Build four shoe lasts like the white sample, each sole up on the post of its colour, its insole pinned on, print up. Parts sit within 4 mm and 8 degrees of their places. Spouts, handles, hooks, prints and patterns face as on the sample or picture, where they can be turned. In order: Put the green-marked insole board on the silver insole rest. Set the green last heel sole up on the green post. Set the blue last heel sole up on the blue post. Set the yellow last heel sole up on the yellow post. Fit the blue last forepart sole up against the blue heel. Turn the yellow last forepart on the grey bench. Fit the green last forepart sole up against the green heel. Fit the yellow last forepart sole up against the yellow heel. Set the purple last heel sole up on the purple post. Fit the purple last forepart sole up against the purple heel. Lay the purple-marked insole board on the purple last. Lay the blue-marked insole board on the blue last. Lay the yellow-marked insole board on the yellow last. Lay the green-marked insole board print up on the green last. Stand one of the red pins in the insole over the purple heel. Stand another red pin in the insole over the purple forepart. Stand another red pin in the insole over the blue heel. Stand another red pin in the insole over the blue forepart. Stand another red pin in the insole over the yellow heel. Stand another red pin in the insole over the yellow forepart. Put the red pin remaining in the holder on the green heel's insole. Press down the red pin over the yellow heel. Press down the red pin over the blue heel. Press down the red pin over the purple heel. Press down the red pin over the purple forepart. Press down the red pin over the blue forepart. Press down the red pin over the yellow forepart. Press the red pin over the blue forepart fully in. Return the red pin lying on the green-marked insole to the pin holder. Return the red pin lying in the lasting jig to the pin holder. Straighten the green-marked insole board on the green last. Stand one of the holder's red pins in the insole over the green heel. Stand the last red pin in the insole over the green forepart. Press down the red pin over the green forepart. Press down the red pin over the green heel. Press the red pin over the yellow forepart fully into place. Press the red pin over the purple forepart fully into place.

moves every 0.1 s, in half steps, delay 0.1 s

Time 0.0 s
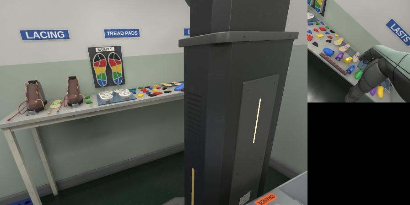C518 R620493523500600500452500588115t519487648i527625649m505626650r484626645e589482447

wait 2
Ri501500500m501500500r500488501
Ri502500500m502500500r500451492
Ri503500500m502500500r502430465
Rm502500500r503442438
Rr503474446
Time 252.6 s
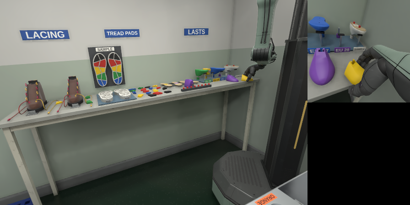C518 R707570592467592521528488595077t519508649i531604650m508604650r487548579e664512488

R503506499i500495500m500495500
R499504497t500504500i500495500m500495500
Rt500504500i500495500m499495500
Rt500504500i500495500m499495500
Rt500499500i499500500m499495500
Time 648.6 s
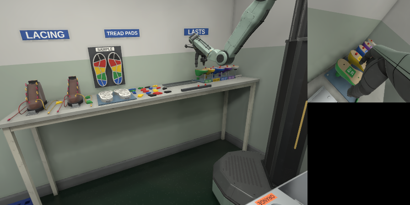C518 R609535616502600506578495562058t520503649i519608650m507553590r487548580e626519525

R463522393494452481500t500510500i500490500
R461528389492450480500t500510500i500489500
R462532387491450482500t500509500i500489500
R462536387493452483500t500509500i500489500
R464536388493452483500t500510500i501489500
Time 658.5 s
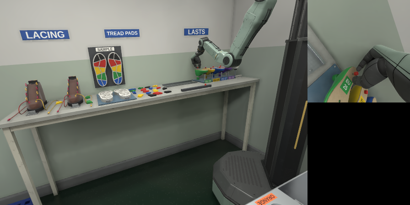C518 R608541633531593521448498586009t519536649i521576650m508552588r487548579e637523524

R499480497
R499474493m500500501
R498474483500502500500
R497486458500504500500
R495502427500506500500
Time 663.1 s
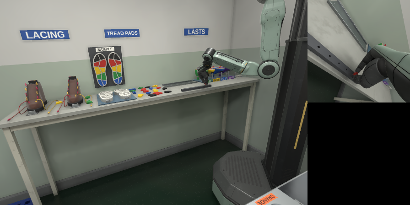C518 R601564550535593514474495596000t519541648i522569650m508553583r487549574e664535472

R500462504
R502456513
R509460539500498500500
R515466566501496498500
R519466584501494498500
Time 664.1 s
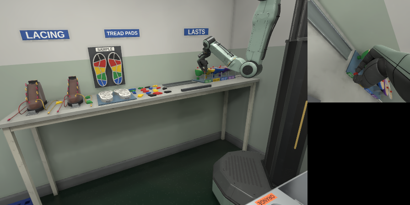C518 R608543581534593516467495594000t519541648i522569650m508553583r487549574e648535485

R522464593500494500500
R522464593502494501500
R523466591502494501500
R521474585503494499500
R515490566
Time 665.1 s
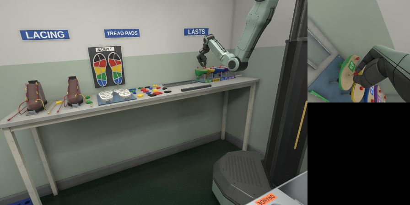C518 R616537615532593518461496592000t519541648i522569650m508553583r487549574e641529511

hold
hold
R499502497504500502500
R497504496505500503500
R497506496504500502500
R498508499
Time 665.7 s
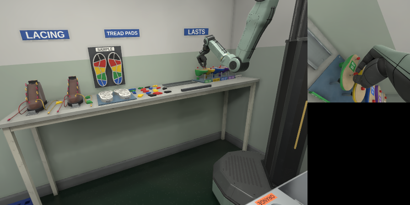C518 R616538615531593521461493592000t519541648i522569650m508553583r487549574e642530509

R500510500502500501500
R500508500
hold
R498502499
hold
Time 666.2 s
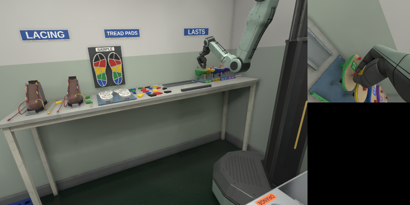C518 R616540615531593522461491592000t519541648i522569650m508553583r487549574e642531507

hold
hold
R500502500
R500504500
R500506500
R500506500
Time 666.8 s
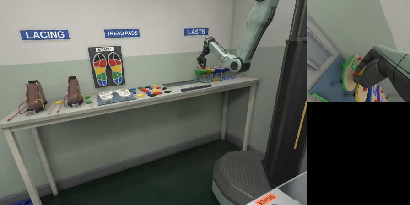C518 R616540615531593522461491592000t519541648i522569650m508553583r487549574e642531507

R500504500
hold
hold
hold
Rt502506499i501494498m500500498r500500498
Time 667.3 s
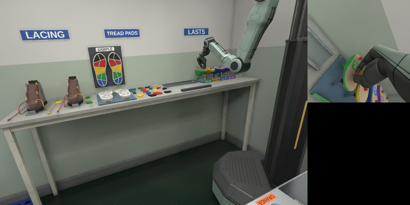C518 R615541615531593522461491592000t519541648i522569650m508553583r487549574e642531507

Rt502507499i501493498m500500497r500501497
Rm500500496r500501497
R500502500t501507498m500500496r500501497
R500504500r500501497
Rm500501498
R500504500
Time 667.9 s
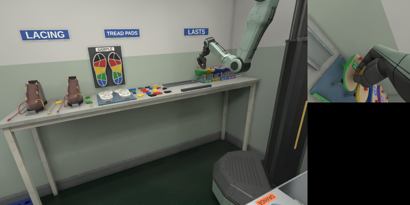C518 R616541615531593522461491592000t519542648i522569650m508553578r487551569e642531507

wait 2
Rt501503499i501496499
R500502500t501500500i500499500
R500500500t500499500i500501500
R500498500
Rt500499500i500501500
Rt500499500i500501500
Rt500496500i499505500
Ri499504500
Rt500498500i499504500m500499503r500499503
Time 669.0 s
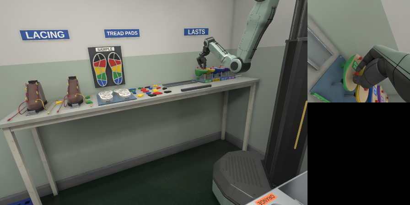C518 R615541615531593522461491592006t519538648i521573650m508554577r487551568e642531507

Rm500498505r500499506
R500498500t501500500m500497506r500499506
R500492500m500500508r500499507
R500484500r500499506
R500478500m500502504r500499504
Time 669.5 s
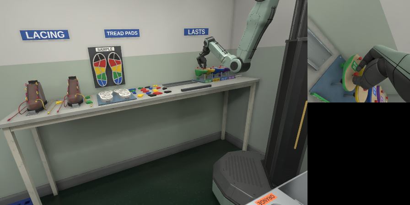C518 R616540615531593522461491592007t519537648i521576650m508551584r487550575e642531507

R500474500m500500503r500499502
R500472500
R500474500
R500486500
R500496500
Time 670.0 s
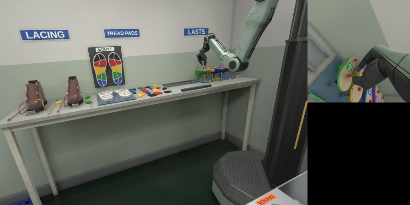C518 R616533615531593522461491592008t519537648i521576650m508552589r487548579e641529510

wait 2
Rt505501501i500503500m499500502
Rt532514497i498530500m499501517r500499508
Rt555537482i501562491m497536554r498510539
Rt554556463i511581472m496598551r494559563
Rt525565450i510561469m496620515r492611537
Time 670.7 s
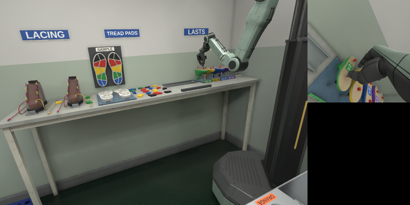C518 R616533615531593522461491592012t553551645i519608651m507556615r487547594e641529510

Rt495553457i510529480m501588481r494608498
Rt489528476i506509492m502535479r497562476
Rt492507495i503497503m502507494r499517486
Rt499490508i494473521m500474516r500492505
Rt492474516i489434532m500418518r502447521
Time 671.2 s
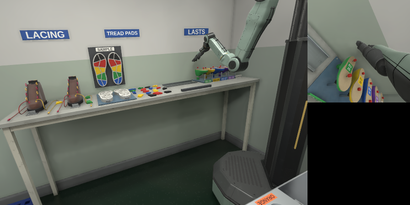C518 R616533615531593522461491592032t575621590i533667622m505677628r478667623e641529510

Rt479460514i491407523m501386478r506398499
Rt463451501i497421506m503411446r508400454
Rt466459492m501461448r507441442
Rt478474491i501485497
Rt488488496i500496499m501499492
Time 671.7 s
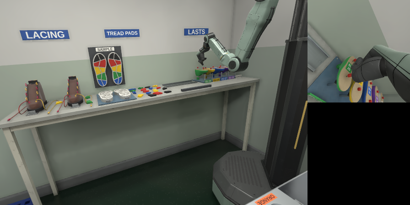C518 R616533615531593522461491592000t540566603i523562650m507553598r486550595e641529510

Rt494498496r500500493
R500500500499500502500t498499498i500498499
R503500499498498508500t498500498i500498499
R505498498500498518500t498500498
R510500498500498530500i500501500
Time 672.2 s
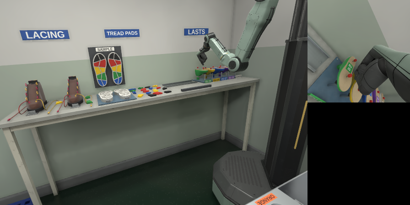C518 R615533615529593522461491592000t529552599i523558649m508552590r487548581e641529510

R513502498498496538500
R515502497497494544500
R513502498499494545500t500501499
R510502498498496538500
R507504499499498524500
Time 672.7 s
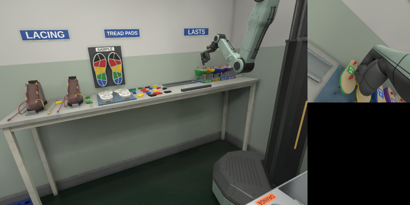C518 R617534614497598521462480590000t527552597i523557649m508552590r487548580e649532506

R504510500500500513500
R503512499
hold
hold
hold
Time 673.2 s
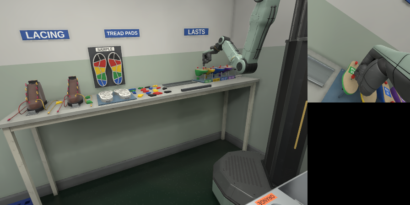C518 R618535614481596520465474590000t528552597i523556648m508552590r487548580e652532503

R498506504
R497512505
R499514506
R501514503
R500514500
R500516500
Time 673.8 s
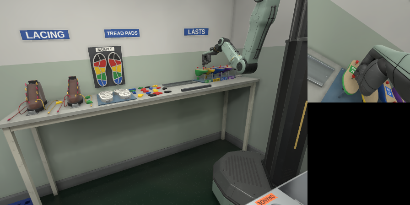C518 R617538615481596520465474590000t528552597i523556648m508552590r487548580e652533503

R500524500
R501534498
R501544498i499503501
R500550500i499504501
R498548499
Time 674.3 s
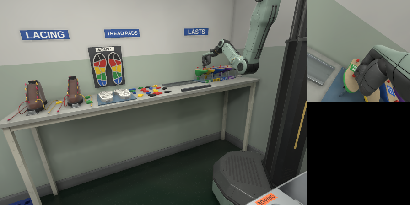C518 R618541615481596522465473590000t528552597i523556648m508552590r487548580e652533501

R500550496
R499552497i499505502
hold
Ri499505502
hold
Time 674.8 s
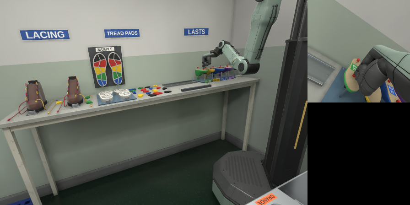C518 R618542615480595523465471589000t528552597i523557649m508552590r487548580e652533500

R498550499
R498540499
R498526499
R497500501i499504501
R498476504i499504501
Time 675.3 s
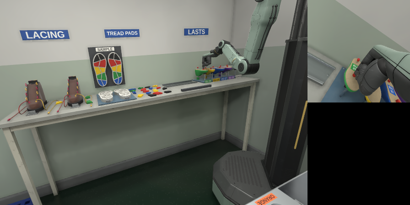C518 R618542615480595523465471589000t528553597i523559649m508552590r487548580e652533500

R493466514498502499500i500501501
R486470527500506500500i501496499
R476482546500510500500
R467486564500514500500
R468490562500514500500
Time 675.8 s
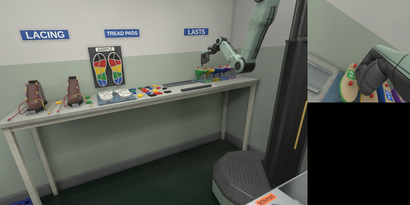C518 R616536619482596521468474591000t528553597i523558649m508552590r487548580e650531509

R475494552502512501500
R484502530502508501500
R494508511
R499508502
hold
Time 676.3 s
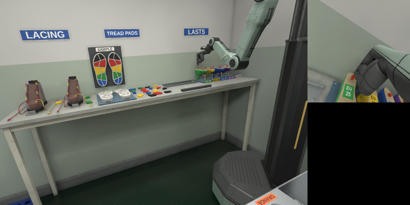C518 R609535632483596522477474594000t528552597i524557649m508552590r487548580e646527517

hold
hold
R500506500
R498512499501502498500
R500514500
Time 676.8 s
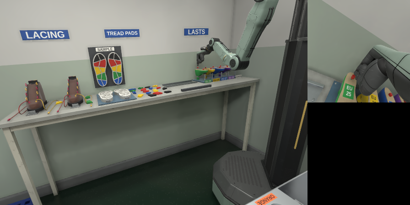C518 R609536632483596523477474594000t528552597i524557649m508552590r487548580e646528517

R500512500500500500500
R500514500
R502518501
R502526501
R502532501
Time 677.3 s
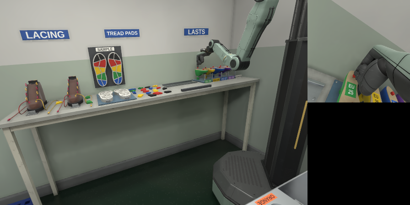C518 R609539632484596523478473594000t528552597i524557649m508552590r487548580e646528515

R503538499i499502501
R503544499
R501548498
R501550498
R501552498
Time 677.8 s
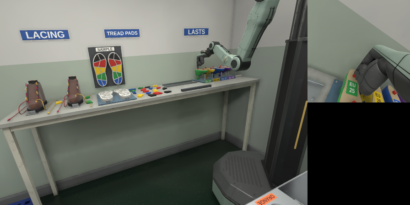C518 R609542633483595525478471593000t528553597i523557649m508552590r487548580e647529514

hold
hold
R500536496
R500518496
R499490497
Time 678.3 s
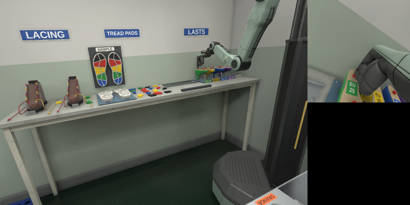C518 R609542633483595525478471593000t528553597i523558649m508552590r487548580e647529514

R503464490
R514452464i500498500
R528458433
R536466413
R538468405
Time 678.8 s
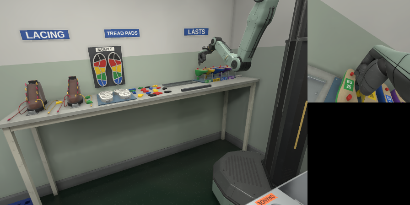C518 R613534625484596523478473594000t528553597i523558649m508552590r487548580e648530511

R539468403
R539468403
R538468405
R536472410
R525480434
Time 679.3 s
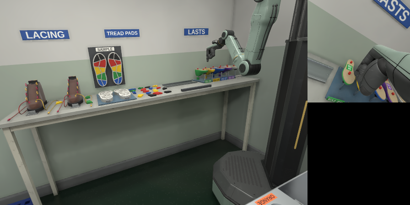C518 R623524599484596524478473594000t528553597i523557649m508552590r487548580e652534493

R516488461
R507494483
hold
hold
R503506508500502500500
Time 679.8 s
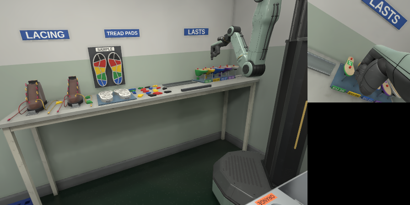C518 R627521589484596523478473594000t528553597i523557649m508552590r487548580e653535487

R504512522500506500500
R508524545500512500500
R511534565500516500500
R513544583500520500500
R514548593500524500500
